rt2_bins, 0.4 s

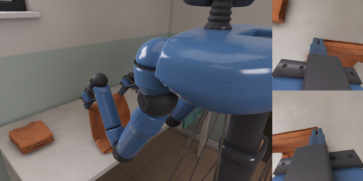R 594 -125 987, 59 7 -80, 3 -100 -7, 3. L 595 122 988, 60 -6 -80, -2 -100 5, 3. Base. Camera -216 633 1484, 62 -68 -40, -73 -68 2

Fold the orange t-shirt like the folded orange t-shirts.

0 151 128 94 125 162 128 255 150 128 93 130 161 128 255 128 128 128
